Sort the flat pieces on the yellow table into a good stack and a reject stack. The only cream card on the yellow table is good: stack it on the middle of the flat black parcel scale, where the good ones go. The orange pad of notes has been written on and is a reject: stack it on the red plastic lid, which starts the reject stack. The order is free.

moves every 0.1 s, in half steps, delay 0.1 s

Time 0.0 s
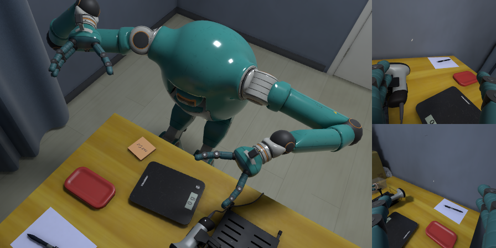C552 R441643405510520402401496489126t500425646i512574647m488574647e393685492 L534684347413517454451483586126t500575645i512426647m488426647e652693402

hold
R500496500 L500496500
R501486502e501482511 L500486500e494512496
R501474502e502466517 L500474500e491514495
R501462502498500501500e503456519 L501462502e491500495
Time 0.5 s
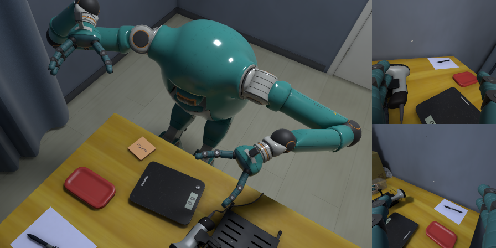C552 R442640405510519402401496489126t500425646i512574647m488574647e393681494 L534681347413516454451484586126t500575645i512426647m488426647e651695401

R501454502e504446516 L501454502500500500500e490490494
R501442502e504436516 L500442500498500501500e488482490
R501444502e504440513 L500444500e491476491
R501452502e504450509 L500452500e493474495
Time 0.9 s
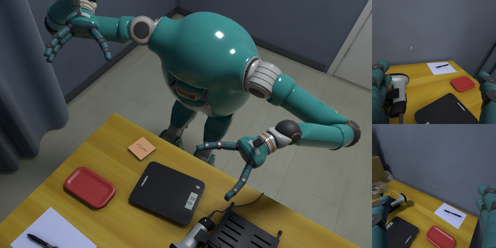C552 R442628405510519402401496489126t500425646i512574647m488574647e394668497 L534669348413516454451484586126t500575645i512426647m488426647e649691399

R501458502e504456509 L500458500e495472498
R500452500498500501500e505452511 L499452503e495468498
R500452500e505452511 L501454502500500500500e496466500
R501454502e507454510 L500454500498500501500e496466500
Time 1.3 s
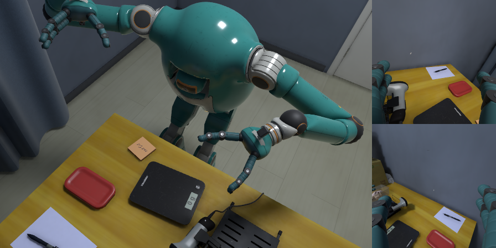C552 R442618406510518402401495489126t500425646i512574647m488574647e395657499 L534659348413516454451484586126t500575645i512426647m488426647e648684398

R501458502e507456510 L500456500e496466500
R501458502e507456510 L501458502e496468500
R501460502e507460510 L501460502e495470503
R501460502e510460511 L501460502e495466503
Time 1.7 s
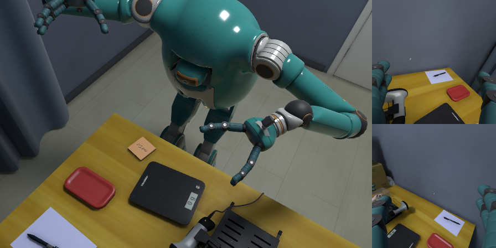C552 R442608406510518402401496489126t500425646i512574647m488574647e396648501 L534650348413515453451484586126t500575645i512426647m488426647e647678399

R500458500e511460513 L500458500e496464504
R499464498e512460512 L500462500e494466505
R498468496e513466513 L497468499e495468507
R497484495e516476514 L496484497504500498500e494476510
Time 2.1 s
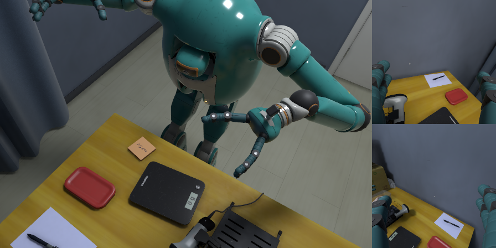C552 R442600406510518402401495489126t500425646i512574647m488574647e399639504 L534641348413515453451485586126t500575645i512426647m488426647e645670400

R496498493504500498500e511490508 L498498496e495490507
R495508494 L498508496503500496500e496500502
hold
hold
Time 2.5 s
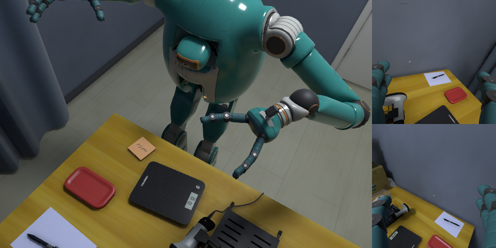C552 R441601404510520403401497489126t500425646i512574647m488574647e400639505 L534642347413517454451483586126t500575645i512426647m488426647e644669400

hold
hold
E502507
R500498500 E507529
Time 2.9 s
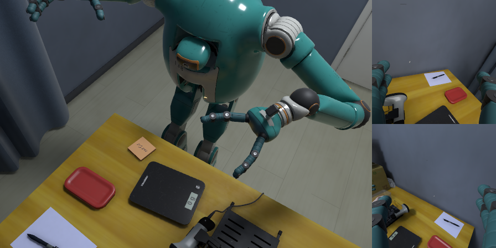C552 R441600405510520402401496489126t500425646i512574647m488574647e400639505 L534642347413517454451483586126t500575645i512426647m488426647e644669400

E514561
E520591
E524606
E523603
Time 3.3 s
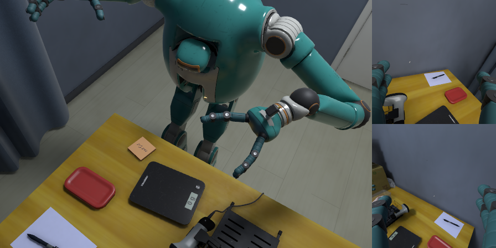C552 R441600405510520402401496489126t500425646i512574647m488574647e400638505 L534642347413517454451484586126t500575645i512426647m488426647e644669400

E518580
hold
hold
hold
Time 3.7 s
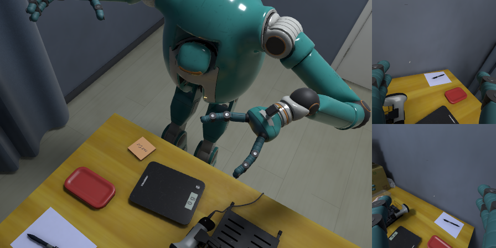C552 R441600405510520402401496489126t500425646i512574647m488574647e400638505 L534642347413517454451484586126t500575645i512426647m488426647e644669400

hold
hold
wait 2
R502530493508494504500t500506500i500494500m500494500
R504564486515488508500t500512500i500488500m500488500
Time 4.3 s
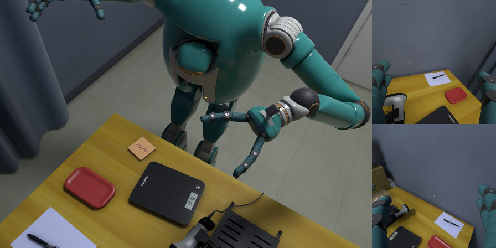C552 R442603404512522403401495487126t500427646i512572647m488572647e400639505 L534641347413517454451484586126t500575645i512426647m488426647e644669400

R505588484520486510500t500511500i500489500m500489500
R507596483523484511500t500509499i500490499m500490499
R511600484523484511500t500507500i500496500m500496500
R511602484523484511500t500505500i500496500m500496500
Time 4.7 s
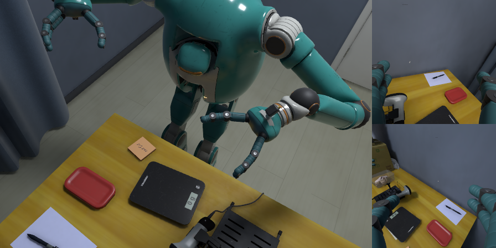C552 R444624401520538410404491475101t500440646i512558647m488558647e401645505 L534642347413517454451484586126t500575645i512426647m488426647e644669400

R514602485521484512500t500497500
R517602488520486510500t500506502i500490501m500490501
R520602491520486510500t500502500i500498500m500498500
R521602493520486510500t500509500i500494500m500494500
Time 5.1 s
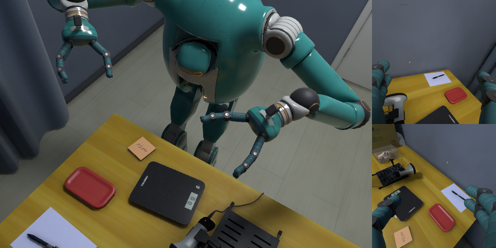C552 R447646398526553419408488462091t500444647i512552647m488552647e402651503 L534641347413517454451484586126t500575645i512426647m488426647e644669400

R523602494518486509500t500499498i500503499m500503499
R525600498518486509500t500498499
R528598501518488509500
R531598504518488509500
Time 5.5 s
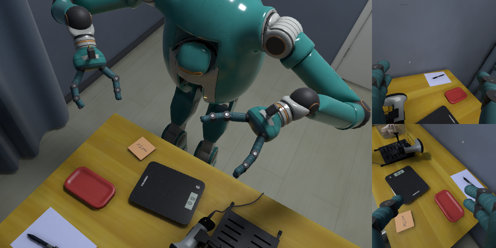C552 R453669398530565430413487452094t500444646i512555647m488555647e404658500 L534641347413517454451484586126t500575645i512426647m488426647e644669400

R535598509520486510500
R536596513520486510500
R537594517518488509500
R539594523518488509500
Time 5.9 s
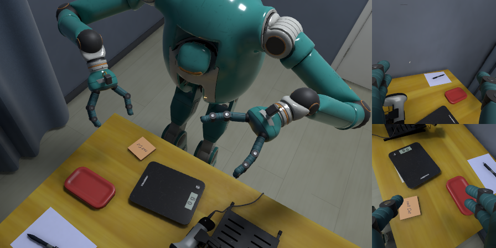C552 R461690401531576443420489442094t500444646i512555646m488555646e406665496 L534641347413517454451484586126t500575645i512426647m488426647e644669400

R540592527518486509500
R541592528520486510500
R542592526520486510500
R540590520518486511500
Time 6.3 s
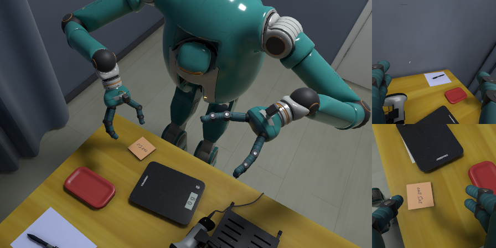C552 R470711407530586458427492432094t500444646i512555646m488555646e411673492 L534641347413517454451484586126t500575645i512426647m488426647e644669400

R535588509513490506500
R527580497
R520566491
R515548489
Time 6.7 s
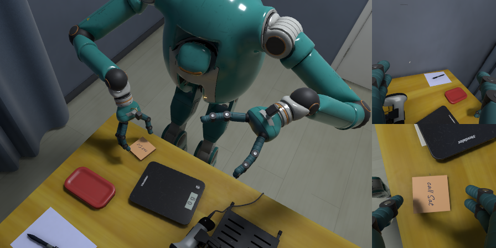C552 R476728407530589464430494428094t500444646i512555646m488555646e416682490 L534641347413517454451484586126t500575645i512426647m488426647e644669400

R508524491
R501508496
hold
hold
hold
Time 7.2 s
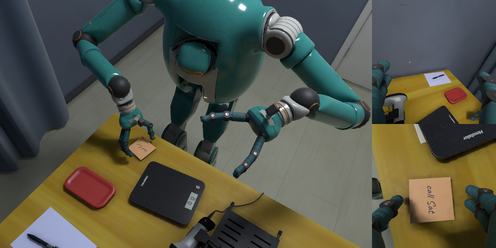C552 R477732406529588464430494429094t500444646i512555646m488555646e418683489 L534641347413517454451484586126t500575645i512426647m488426647e644669400

R503504501
R504508501
R504510501
R504510501501502502500
R503510501
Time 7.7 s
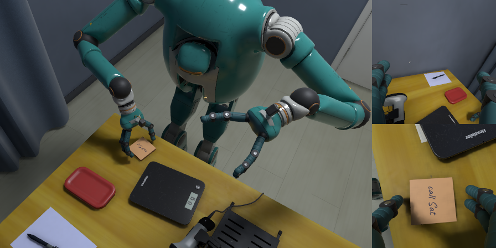C552 R478733406529589464430494429094t500444646i512555646m488555646e419685489 L534641347413517454451484586126t500575645i512426647m488426647e644669400

R500510500
R500510500
R500510500
R500510500e498498501
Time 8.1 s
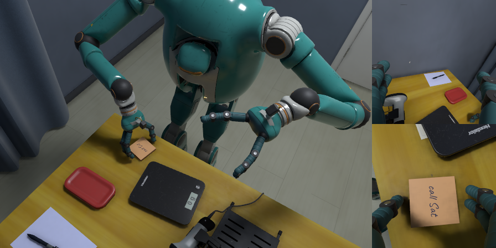C552 R478736406528589464430494429094t500444646i512555646m488555646e420685489 L534641347413517454451484586126t500575645i512426647m488426647e644669400

R500510500
R500500500
hold
hold
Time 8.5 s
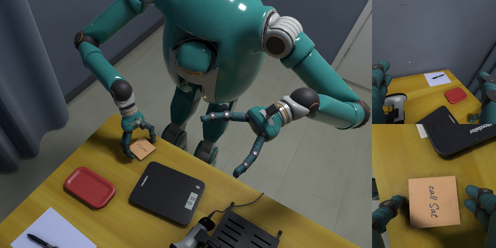C552 R478736406529589464430494429095t500443645i512555646m488555646e419685489 L534642347413517454451484586126t500575645i512426647m488426647e644669400

hold
hold
hold
Rt500511500i500491500m500491500
Rt500514500i500487500m500487500
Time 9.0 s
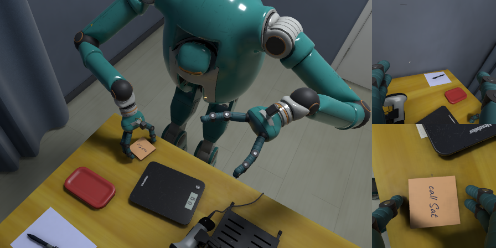C552 R478736406529589464430494429094t500443645i512555646m488555646e419685489 L534641347413517454451484586126t500575645i512426647m488426647e644669400

Ri500488500m500488500
Ri500490500m500490500
Rt500492500i500495500m500500501
Rt500494500i500499500m500499500
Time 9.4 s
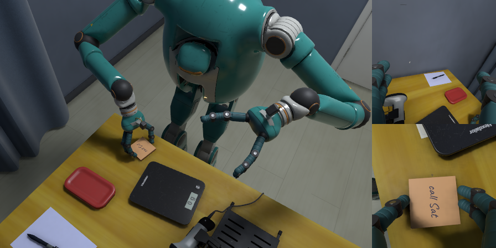C552 R478736406529589464430494429071t500454645i512541646m488544647e419685489 L534641347413517454451484586126t500575645i512426647m488426647e644669400

Rt500499500i500499500m500497500
Rt500507500i500495500m500492499
Rt500508500
Rt500507500i500494500m500493500
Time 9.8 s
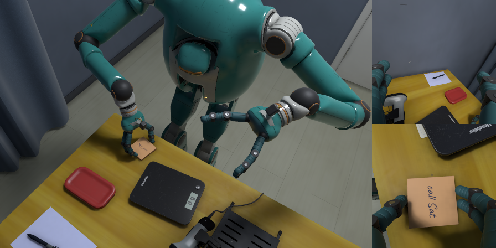C552 R478736406528589464430494429071t500452646i512538646m488542646e419685489 L534641347413517454451484586126t500575645i512426647m488426647e644669400

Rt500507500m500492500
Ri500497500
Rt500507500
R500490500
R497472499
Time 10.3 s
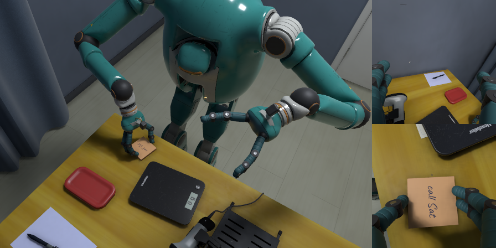C552 R478736406528589464430494429068t500453646i512534647m488541647e419685489 L534641347413517454451484586126t500575645i512426647m488426647e644669400

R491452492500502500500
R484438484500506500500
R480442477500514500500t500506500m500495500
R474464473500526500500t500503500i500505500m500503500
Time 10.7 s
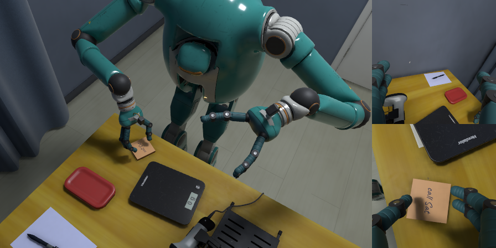C552 R475725404527589463427493432058t500459646i512533647m488534646e416680486 L534641347413517454451484586126t500575645i512426647m488426647e644669400

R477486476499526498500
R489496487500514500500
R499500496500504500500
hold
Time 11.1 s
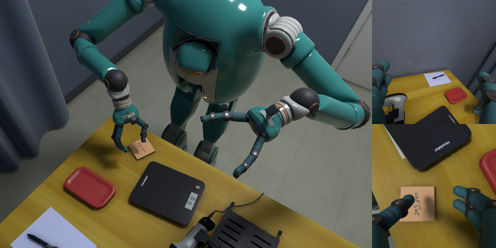C552 R472721400522589459418494443059t500461646i512537647m488537646e417680485 L534641347413517454451484586126t500575645i512426647m488426647e644669400

R500500500t500499500i500502500m500502500
R506496519500502500500t500490500i500510500m500510500
R515494546500506500500t500482500i500518500m500518500
R522512547500508500500m500515500
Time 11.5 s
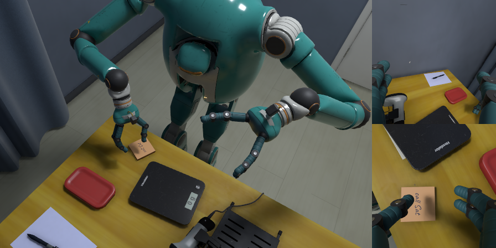C552 R473721403522589459418494444070t500456646i512543647m488543647e417681488 L534641347413517454451484586126t500575645i512426647m488426647e644669400

R526542527500506500500
R521554506500504500500
R514548491
R505530490
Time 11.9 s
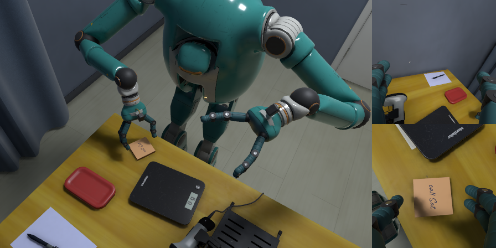C552 R477729407520589458415494447094t500444646i512555647m488555647e421687490 L534641347413517454451484586126t500575645i512426647m488426647e644669400

R503510495
R500502500
hold
hold
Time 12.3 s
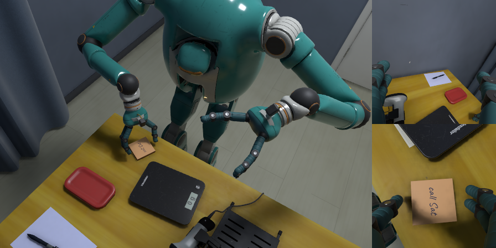C552 R478732406520589458415494447095t500443646i512555647m488555647e421688490 L534641347413517454451484586126t500575645i512426647m488426647e644669400

R500502500
R498508501
R498512501500498500500
R500512500
R500510500
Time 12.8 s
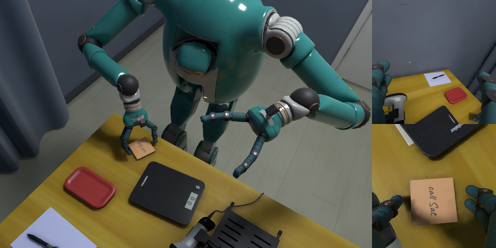C552 R477733406520589458416494447095t500443646i512555647m488555647e422688491 L534641347413517454451484586126t500575645i512426647m488426647e644669400

R501512502
R501512502
R500512500
R500510500
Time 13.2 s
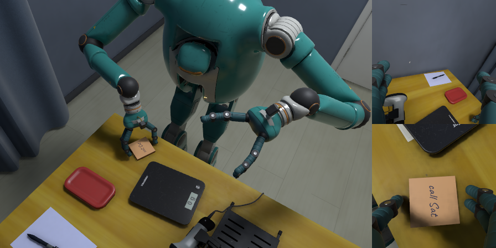C552 R478736407520588458416494447095t500443646i512555647m488555647e422689492 L534641347413517454451484586126t500575645i512426647m488426647e644669400

R500500500
hold
hold
hold
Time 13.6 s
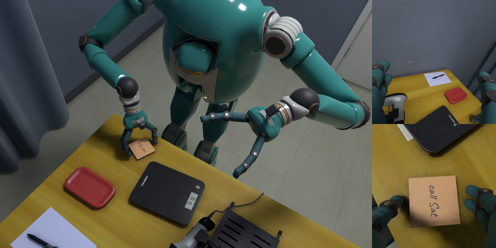C552 R478736407520589458416494447095t500443645i512555647m488555647e422689492 L534642347413517454451484586126t500575645i512426647m488426647e644669400

hold
hold
Rt500510500i500493500m500493500
Rt500515500i500488500m500488500
Rt500513500i500488500m500488500
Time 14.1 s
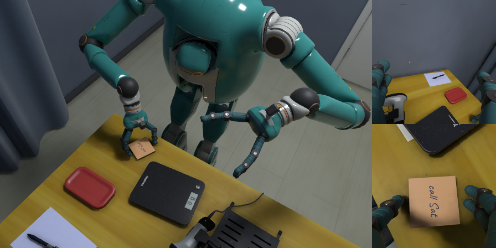C552 R478736407520588458416494447082t500450646i512549647m488549647e422689491 L534641347413517454451484586126t500575645i512426647m488426647e644669400

Rt500507500i500488500m500489500
Rt500493500i500495500m500500501
Ri500499500m500499500
Rt500499500i500499500m500498500
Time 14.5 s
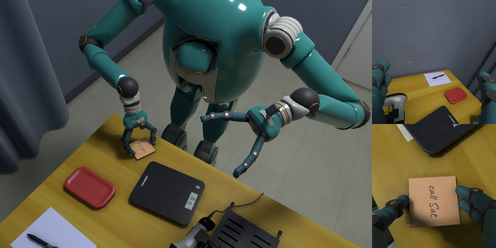C552 R477736407520588458416494447076t500450646i512540647m488545647e422689491 L534641347413517454451484586126t500575645i512426647m488426647e644669400

Rt500507500i500495500m500493499
hold
R500500500t500507500i500494500m500493500
Rm500492500
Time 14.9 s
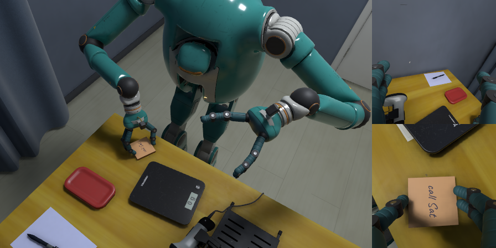C552 R478736407520589458416494447069t500453646i512535647m488542647e422689491 L534641347413517454451484586126t500575645i512426647m488426647e644669400

Rt500507500i500497500
hold
R500492500
R497474497m500491499
R493454492500502500500
R484440484500508500500
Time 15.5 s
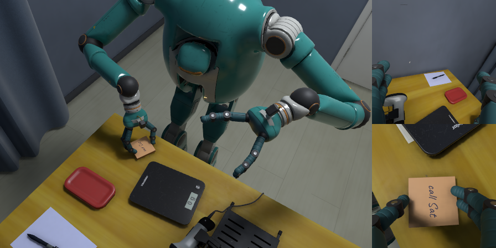C552 R477732406520588458416494447067t500454646i512533647m488542647e421687490 L534641347413517454451484586126t500575645i512426647m488426647e644669400

R477440474500514500500
R470460466500526500500
R464482461500534500500
R461494458501538502500
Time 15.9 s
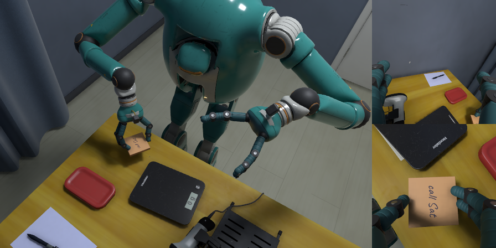C552 R471722400514588455409494460067t500453646i512533647m488542647e421685485 L534641347413517454451484586126t500575645i512426647m488426647e644669400

R460496456501538502500e511500471
R460498456500538500500e511500471
R460498456498538501500e514502472
R460498456498536501500
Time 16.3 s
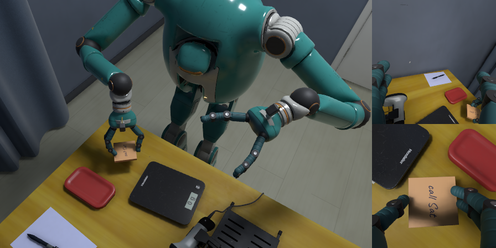C552 R462721391500589454401494487067t500453646i512533647m488542647e424686478 L534642347413517454451484586126t500575645i512426647m488426647e644669400

R460498456500538500500
R460500456501538502500
R460498456501538502500
R460496456498538501500
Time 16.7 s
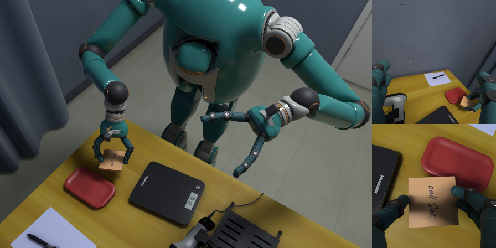C552 R453721381487589456401494516067t500453646i512533647m488542647e428686470 L534641347413517454451484586126t500575645i512426647m488426647e644669400

R460498456498536501500
R460500456501536502500e520486458
R460504456501534502500e521484457
R461516458498530501500e521488463
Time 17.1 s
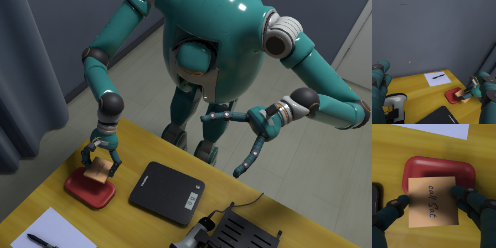C552 R444721371475589461410493542067t500453646i512533647m488542647e433683461 L534641347413517454451484586126t500575645i512426647m488426647e644669400

R467526465498522501500
R474536473
R484534482
R491520492
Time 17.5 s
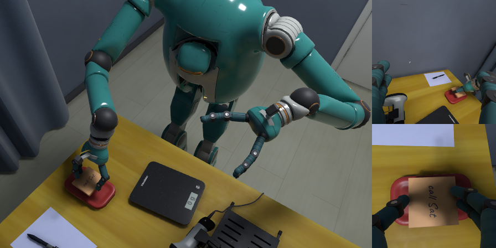C552 R437727364470589464416493554067t500453646i512533647m488542647e437682457 L534641347413517454451484586126t500575645i512426647m488426647e644669400

hold
hold
hold
R503502501
R503504503500498500500
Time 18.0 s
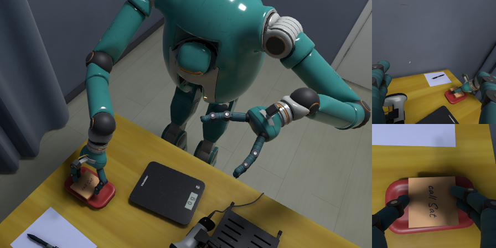C552 R437728363470588464416493553067t500453646i512533647m488542647e437683457 L534641347413517454451484586126t500575645i512426647m488426647e644669400

R506506504500496500500
R504508505500496500500
R504508505
R501508502
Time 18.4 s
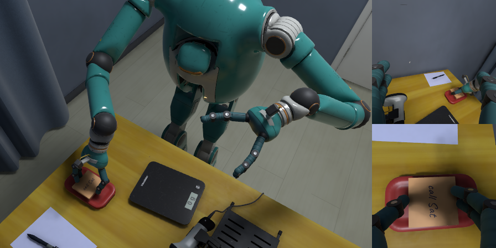C552 R438730364471588463414493551067t500453646i512533647m488542647e437684458 L534641347413517454451484586126t500575645i512426647m488426647e644669400

R500510500
R500512500
R500510500
R500500500
